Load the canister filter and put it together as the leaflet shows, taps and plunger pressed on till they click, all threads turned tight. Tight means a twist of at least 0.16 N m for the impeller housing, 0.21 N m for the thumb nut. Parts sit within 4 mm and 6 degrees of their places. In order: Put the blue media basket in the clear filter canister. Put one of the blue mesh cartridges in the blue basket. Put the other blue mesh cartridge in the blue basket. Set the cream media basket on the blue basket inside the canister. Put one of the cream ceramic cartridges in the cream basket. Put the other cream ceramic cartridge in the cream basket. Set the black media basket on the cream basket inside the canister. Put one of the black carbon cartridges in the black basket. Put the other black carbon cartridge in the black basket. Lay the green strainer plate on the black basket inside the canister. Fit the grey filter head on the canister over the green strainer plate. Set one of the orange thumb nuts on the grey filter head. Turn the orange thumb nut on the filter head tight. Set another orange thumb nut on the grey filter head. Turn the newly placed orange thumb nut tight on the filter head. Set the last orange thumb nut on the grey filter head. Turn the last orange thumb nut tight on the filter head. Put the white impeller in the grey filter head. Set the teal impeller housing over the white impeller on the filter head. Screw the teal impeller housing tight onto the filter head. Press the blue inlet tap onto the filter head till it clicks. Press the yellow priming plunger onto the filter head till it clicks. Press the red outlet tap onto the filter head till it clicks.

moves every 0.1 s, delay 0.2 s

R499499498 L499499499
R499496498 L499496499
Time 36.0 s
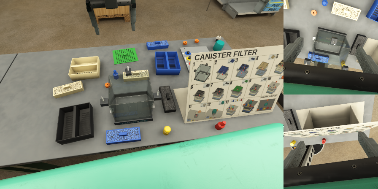C555 R594542356500600501598500518110e637496273 L477562363500600500598500518110e398521315

R499489499e499490502 L499490498e501492501
R499481499e499481502 L499481498e501483501
R499475498e498476502 L499475498e502478501
R499473498e498477502 L499474498e502478501
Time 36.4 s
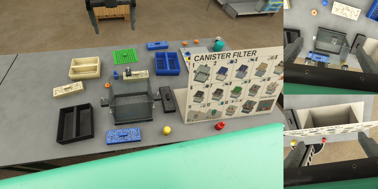C555 R594542356500600501598500518110e637497272 L477562362500600500598500518110e398522315

R499475498e498478502 L500476499e502479501
R499478499e499478502 L500478499e502480501
R499481499e500480503 L499481499e501481501
R499487499e501483503 L499487499e500485501
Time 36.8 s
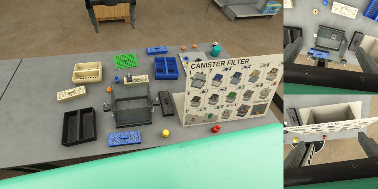C555 R594541356500600501598500518110e637496273 L478560363500600500598500518110e398522315

hold
hold
hold
hold
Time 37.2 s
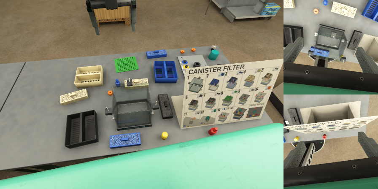C555 R594543356500600501598500518110e637496273 L478562363500600500598500518110e398521315

hold
B503498499
L499499498 B511490495
B522478490
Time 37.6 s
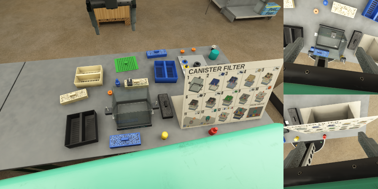C555 R594542356500600501598500518110e637496273 L478562363500600500598500518110e398521315

B530469487
B533467486
B530471487
B521480491
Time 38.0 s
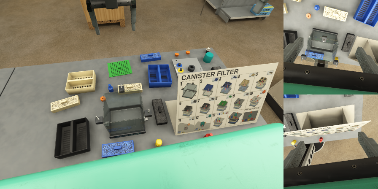C555 R594543356500600501598500518110e636496272 L478562363501600500598499518110e396522313

hold
hold
hold
hold
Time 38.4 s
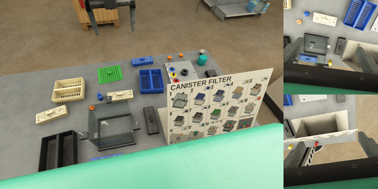C555 R593543355500600500598500518110e636496271 L477562361500600500598500518110e396521313

hold
hold
hold
hold
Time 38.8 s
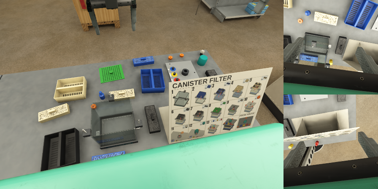C555 R594543356500600501598500518110e637496273 L478562363500600500598500518110e398522315

hold
hold
L508513502500501500460
L516529505500502500460
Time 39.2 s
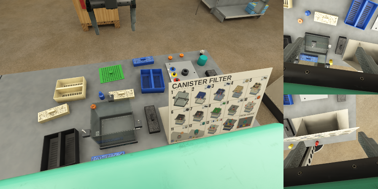C555 R594542356500600501598500518110e637496273 L477562362500600500598499518110e398521315

L523542508500503500460
L526548509500503500460
L528552508500503500470
L528553508500503500500
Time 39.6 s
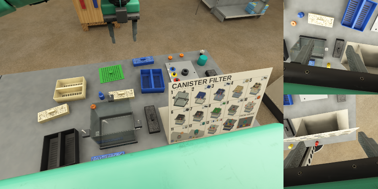C555 R594543356500600501598500518110e637496273 L485576365500600500599500515056e402527318

L529553509501503500500
L528552509501503500500
L528552509500503499500e532528509
L527552509500503499500
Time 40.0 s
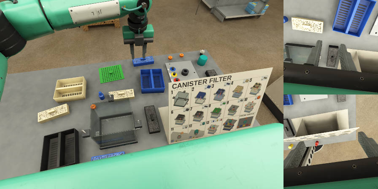C555 R594542356500600501598500518110e637496273 L498599369500600500599500511036e414539324

L526552508501503500500
L525552507501503500500
L519542506501503500500
L512530504
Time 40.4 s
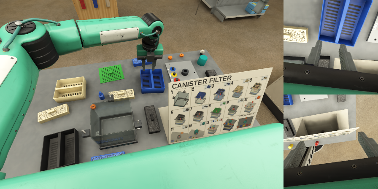C555 R594542356500600501598500518110e637496272 L510622373500600499600500506036e427551327

L505516501
hold
hold
hold
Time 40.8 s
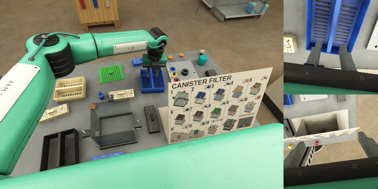C555 R594542356500600501598500518110e637496272 L514633375500600500600500504036e436560327

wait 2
L499498499
hold
L499498498
hold
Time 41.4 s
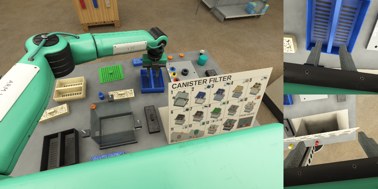C555 R594542356500600501598500518110e637496273 L514633375500600500600500504036e435560327

hold
hold
L499508508
L500517516
L501524514
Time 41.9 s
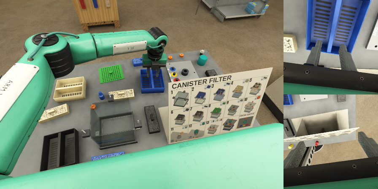C555 R594542356500600501598500518110e637496273 L514633375500600500600500504036e435560327

L501526508
L500524503
L499520500
L499511499
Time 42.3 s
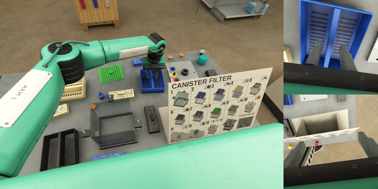C555 R594543356500600501598500518110e637496272 L515644381500600500600500504036e441566326

hold
hold
L499498498500500500464
hold
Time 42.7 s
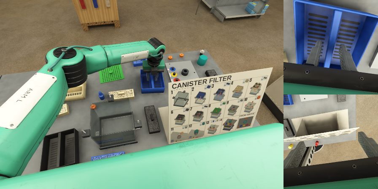C555 R594542356500600501598500518110e637496272 L515648381500600500600500504036e443570326

hold
hold
hold
hold
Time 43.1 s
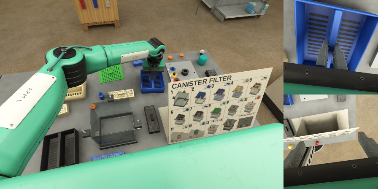C555 R594542356500600501598500518110e637496272 L515648381500600500600500504011e443570326

L498483498500499500500
L496467495500496500500
L489454487500488499500
L481450477500479500500
L474451470500472500500
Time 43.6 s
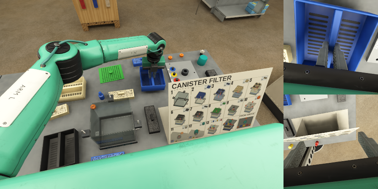C555 R594543356500600501598500518110e637496272 L513639380500600500600500509011e440566326

L471453465500467500500
L471457463499465500500
L470459463499464500500
L468461461499463500500
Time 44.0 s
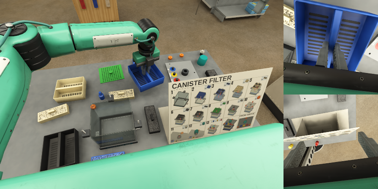C555 R594542356500600501598500518110e637496273 L503619367500600501587499549011e422552327

L467462459499462500500e460472485
L466465458499460501500
L466468458500459501500
L467474459500460500500
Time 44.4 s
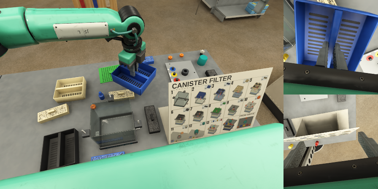C555 R594542356500600501598500518110e637496273 L489603351501600500548500588011e403540321

L468481462499463500500
L476494471499472500500
L485506481499483500500
L493508491500492501500
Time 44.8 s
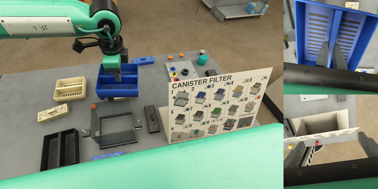C555 R594542356500600501598500518110e637496273 L476594335501600500494500600011e387531313

hold
hold
hold
hold
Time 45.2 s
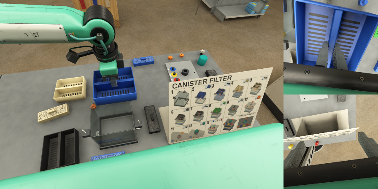C555 R594542356500600501598500518110e637496273 L474596332500600500483500599011e383531310

hold
hold
hold
L498499486
L496499472e494496495
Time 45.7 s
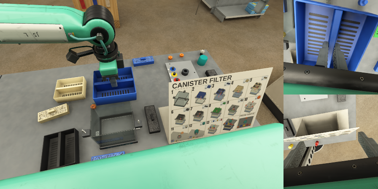C555 R594542356500600501598500518110e637496273 L474596332500600500484500599011e383531310

L495499462e491495493
L494500459500500499500e491495492
L495505461501500499500e491500494
L497509467503500498500e493504496
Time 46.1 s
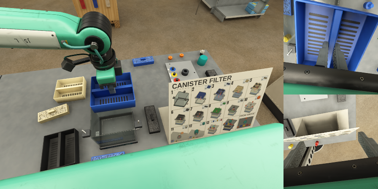C555 R594542356500600501598500518110e637496273 L472596323500600500483500599011e381530308

L499514480505500497500e493509498
L500516490506500496500e493510498
L497515492504500497500e492509497
L494513491501500499500
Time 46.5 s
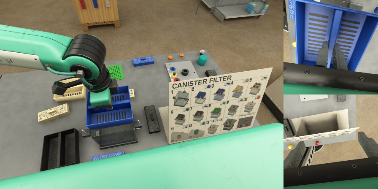C555 R594542356500600501598500518110e637496273 L471600310503600505483496599011e378531307

L496510494495500503500
L500508499491500505500
L501505500493500504500
hold
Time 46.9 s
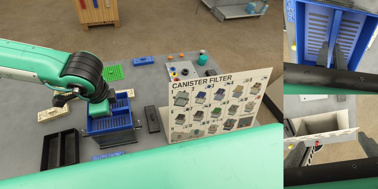C555 R594542356500600501598500518110e637496273 L470606308504600506483495598011e377534307

hold
hold
L499514499
L500530499
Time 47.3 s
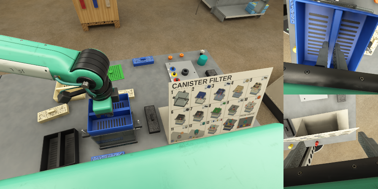C555 R594542356500600501598500518110e637496273 L470608308500600500483500599011e379535308

L500539499
L500540499e506524507
L500541499
L500541499
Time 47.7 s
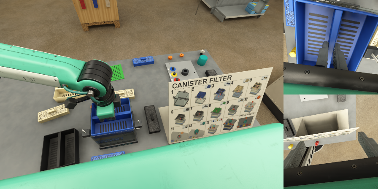C555 R594542356500600501598500518110e637496273 L470618308500600500483500599011e380542310

L500541499
L500539500
L500532500
L500522499e504512502
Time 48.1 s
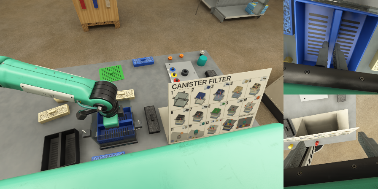C555 R594543356500600501598500518110e638496273 L471638308500600500483500599011e382555312

L500511499e502506501
Le500502500
hold
hold
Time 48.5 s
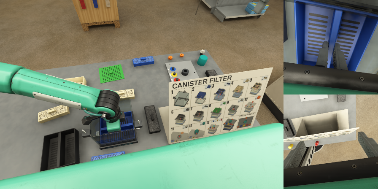C555 R594542356500600501598500518110e637496273 L471647308500600500483500599011e384560313

L500499499500500500517
hold
hold
hold
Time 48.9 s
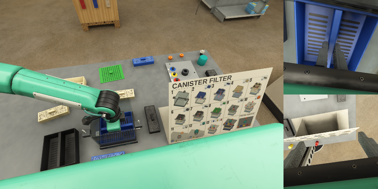C555 R594542356500600501598500518110e637496273 L471648309500600500483500599021e384560313

hold
hold
L499482499500500500526
L499463499
Re499499502 L499447499e493465496
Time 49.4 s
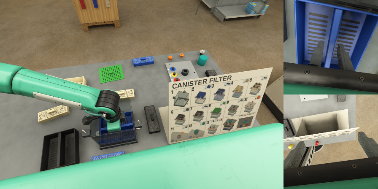C555 R594542356500600501598500518110e637496273 L471647308500600500483500599028e384560313

L499439499e494459495
L499438499e494459493
L500442499500502500500e495464492
L503458498500510500500e501476496
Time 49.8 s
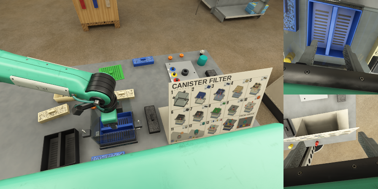C555 R594543356500600501598500518110e637496273 L471624309500600500483500599054e381547312

L508475496500520500500e506486502
L513488494499532500500e514496508
L517496493499541500500e517500511
L519500493500544500500
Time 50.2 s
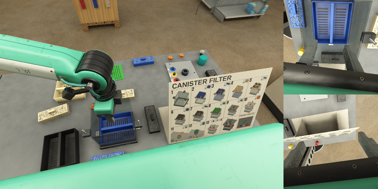C555 R594543356500600501598500518110e637496273 L473608308500600500505500600054e381535310

L519501493500544499500
L515501493500537499500
L510501494500528500500
L505500497500515500500
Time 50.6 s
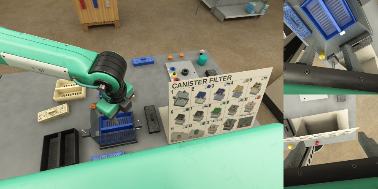C555 R594542356500600501598500518110e637496273 L481608305500600500563500578054e389536315

hold
hold
hold
B499500503
B497500514
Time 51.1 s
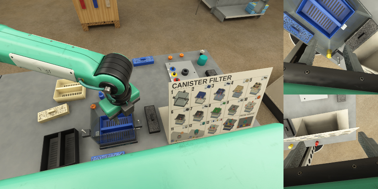C555 R594542356500600501598500518110e637496273 L483608304500600500577500564054e393537317

B494501529
B491502543
B489502554
B487502564
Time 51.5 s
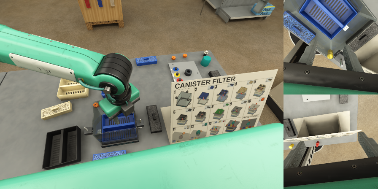C555 R594542356500600501598500518110e636496273 L483608304500600500576500565054e392537317

B485503570
B484503573
B485503572
B487502566
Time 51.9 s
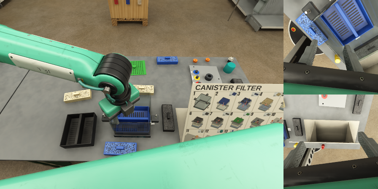C555 R594542356500600501598500518110e637496273 L483608304500600500576500565054e392537317

L500500499 B488502559
B490502549
B493502535
B496501519
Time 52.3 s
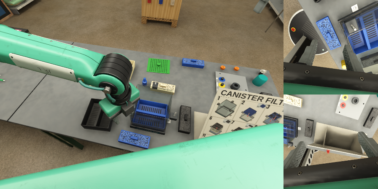C555 R594542356500600501598500518110e637496273 L484608304500600500576500565054e393537317

hold
hold
hold
hold
